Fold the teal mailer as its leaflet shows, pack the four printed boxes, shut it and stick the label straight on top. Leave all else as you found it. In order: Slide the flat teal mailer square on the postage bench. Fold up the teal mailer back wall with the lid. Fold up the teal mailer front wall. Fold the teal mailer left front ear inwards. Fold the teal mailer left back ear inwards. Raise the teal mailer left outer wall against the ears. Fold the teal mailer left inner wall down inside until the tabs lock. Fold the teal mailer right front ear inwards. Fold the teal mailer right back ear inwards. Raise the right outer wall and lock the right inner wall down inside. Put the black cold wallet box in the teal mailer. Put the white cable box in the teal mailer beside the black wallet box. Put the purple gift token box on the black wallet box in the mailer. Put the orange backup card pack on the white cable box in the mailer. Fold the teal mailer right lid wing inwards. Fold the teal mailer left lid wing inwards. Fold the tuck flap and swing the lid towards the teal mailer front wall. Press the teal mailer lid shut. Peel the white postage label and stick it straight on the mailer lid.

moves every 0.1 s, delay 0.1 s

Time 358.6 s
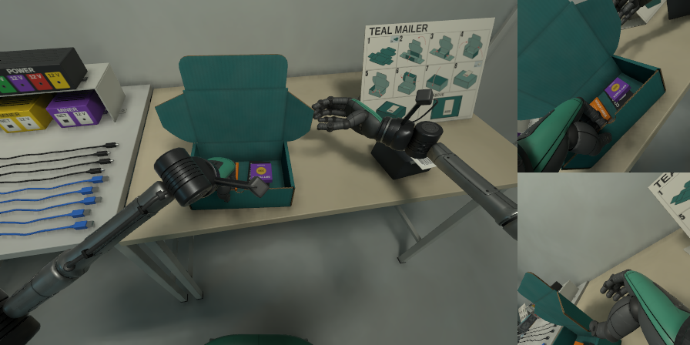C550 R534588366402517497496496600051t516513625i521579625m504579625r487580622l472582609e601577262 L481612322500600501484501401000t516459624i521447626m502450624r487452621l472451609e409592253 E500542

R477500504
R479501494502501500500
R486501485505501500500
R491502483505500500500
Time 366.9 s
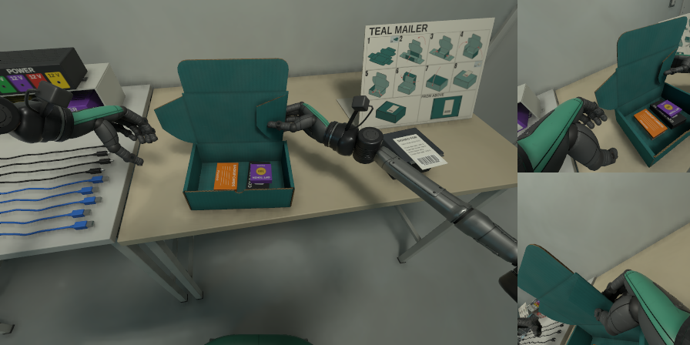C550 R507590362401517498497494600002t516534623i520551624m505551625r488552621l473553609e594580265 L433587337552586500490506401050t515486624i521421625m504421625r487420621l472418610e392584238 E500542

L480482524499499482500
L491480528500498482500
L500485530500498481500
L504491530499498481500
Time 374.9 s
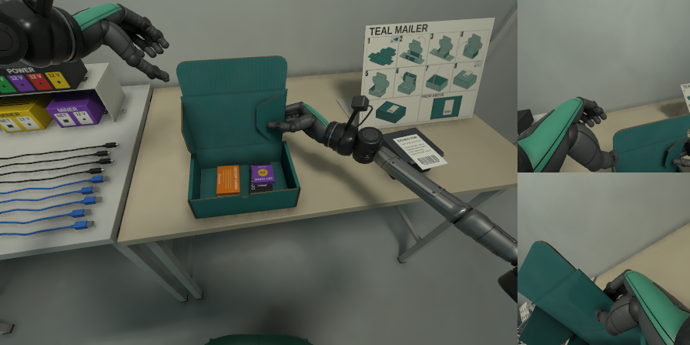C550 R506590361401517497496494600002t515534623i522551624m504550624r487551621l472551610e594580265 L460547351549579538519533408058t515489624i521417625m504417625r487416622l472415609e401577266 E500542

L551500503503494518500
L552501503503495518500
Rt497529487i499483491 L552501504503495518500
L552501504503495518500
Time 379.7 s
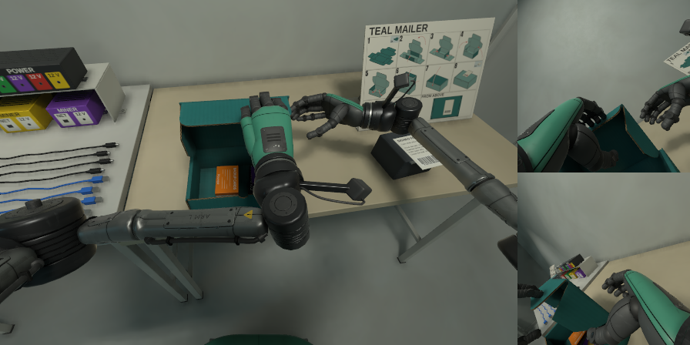C550 R525588358415534459454491588073t515503624i521591625m504590625r487591621l473592608e590570277 L504574334491563577508577437058t515489624i521417625m504416625r488417621l473415609e426577281 E500542

R497495502502483491500
R496495501502482491500
R491496499501484491500
R474497494500489494500 L500503497501500500500
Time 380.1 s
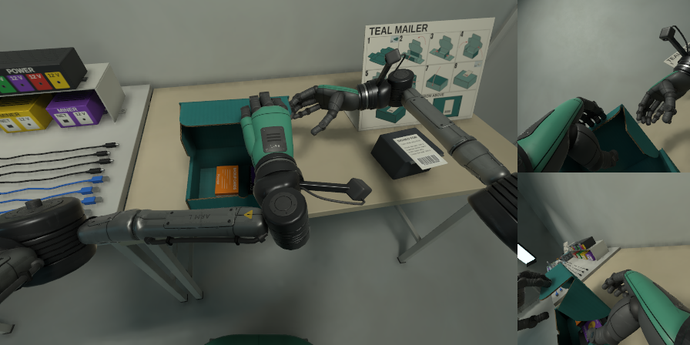C550 R524587358433544440432497573073t515503624i521591625m504590625r487591621l473592608e578560289 L504574334491563577508577437058t515489624i521417625m504417625r488417621l473415609e426577281 E500542

R464499488500494497500 L501504494503499500500
R475501485501498498500 L502507492504499501500m501503499
R493502485502500498500 L502511490503500501500e501510492
R502502487503501497500e522504489 L502517486e502521483
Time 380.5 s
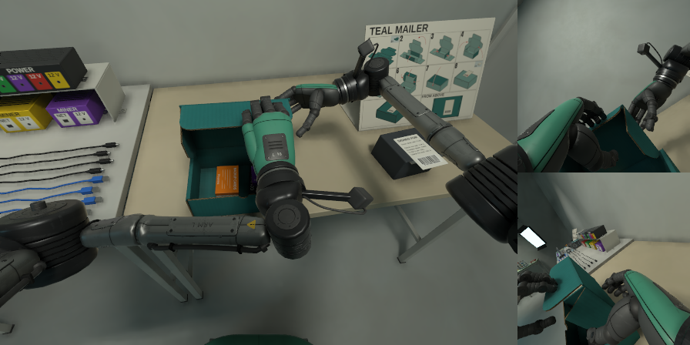C550 R514587353441548435426500568073t515503624i521591625m504590625r487591621l473592608e580563287 L505575332490559580507581441057t515489624i521417625m504417625r488417621l473415609e427579279 E500542

R502502488505500495500 L502523482500500500500e503528475
R500502487507500494500 L502528481i501502500e503529470
R499503486508500494500 L502531483m500504500e502523474
R500505487507500493500 L502533487
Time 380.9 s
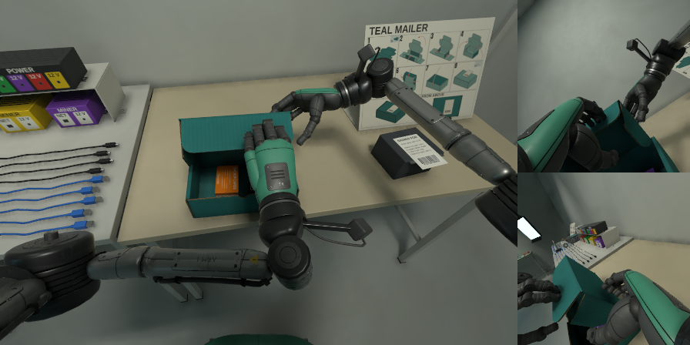C550 R514588348445558440427500568073t515503624i521591625m504590625r487591621l473592608e588564282 L506584324490558581508581443057t515489624i521418625m505416625r488417621l473415610e427590269 E500542

R501506489507500493500 L501534491
R500506490507500494500 L500532495
R500506491506500494500 L499528497i500499500
Rm500499501 L499517499m499502500
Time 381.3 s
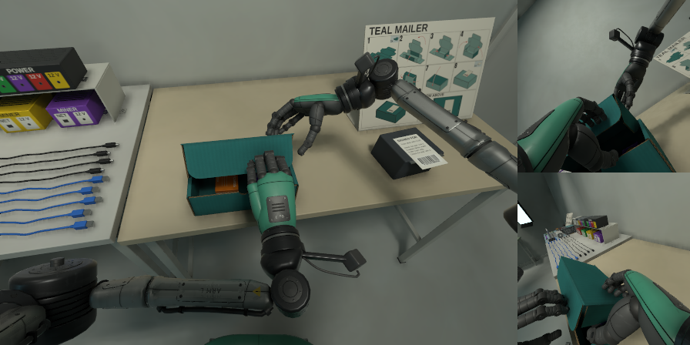C550 R514591343450569447427500568073t515503624i521591625m504591625r487592621l473592608e594563279 L507597320490558581507581442055t515489624i522420625m505419625r488417621l473415610e427594264 E500542

R500501498501500499500 L499507501i499497501m499501501
Rr501498500 Lm500498501
Li499498500m500497500
Rr501498500
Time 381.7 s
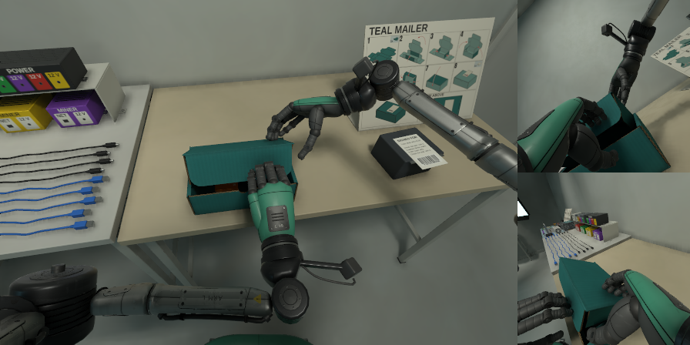C550 R514591342452571449427499568074t515503624i521591625m504592626r488592621l473592608e595563278 L507600319490558581507581442056t515489624i521418626m504419626r488417621l473415610e427594263 E500542

R499501500r500498501 L499502503i499498500
R498502503501499498500m499498500 L498506505499498500500
R497503504502498497500m499498500r500498501 L497510508
R497504502503499497500 L497511508i500499500e501498502
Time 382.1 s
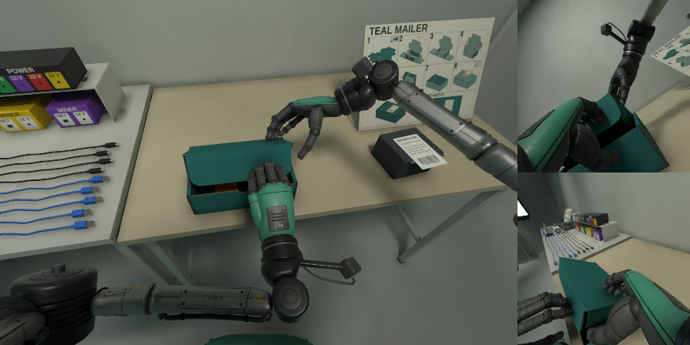C550 R514591343453572449426500567073t515503624i521591625m504591626r488592622l473592608e593563279 L506601320489558581508581442057t515489624i520417626m504417625r488417621l473415610e427594263 E500542

R498504499503500497500 L498512507
R500504496503500497500m500498499r499497500 L499513504
R500505495503500497500 L500514501
R500505495503500496500m501500500 L500514500
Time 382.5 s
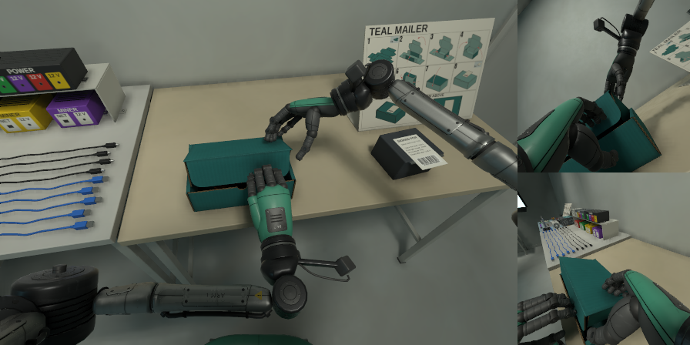C550 R514593343457577453426499567072t515503624i521591625m503589625r488592622l473592608e595563278 L506607321489558580508581442057t515489624i520417625m504417625r488417621l473415610e428595263 E500542

R500505496503500496500 L499513500i501498500
R500505496503500497500m500501500r500496500 L500513499
R500505496503500497500m500501500 L500511496
R500504497502500497500r500496500 L499503487
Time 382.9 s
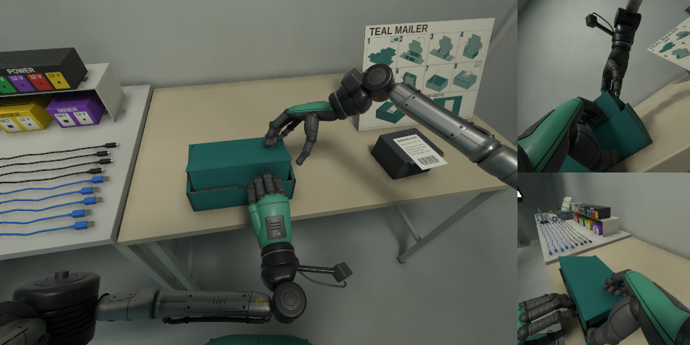C550 R514595341460581457426499567073t515503624i521591625m504590625r487592622l473592608e597563277 L506612320489558580508581442057t515489624i521417625m504417625r488417621l473415610e428596261 E500542

R500504497502500497500 L496496479e496506488
R500506496503500496500 L490489479i500501500e490506485
R499508494504500496500r499495500 L484484484e484503486
R499509495504500495500 L480483487e481502483
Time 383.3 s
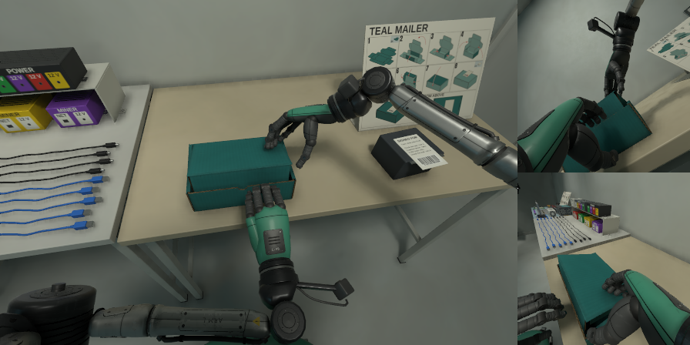C550 R514597340464585462426499567073t515503624i521591625m504591625r488592621l473592608e598562276 L504609312489559580508581442058t515489624i521416625m504417625r488417621l473415610e424598255 E500542

R500509496504500495500r499495500 L480483487i500501500e481500484
R500507497 L480483487
R501507498r499498500 L482484489
R501509499r499498501 L489491494
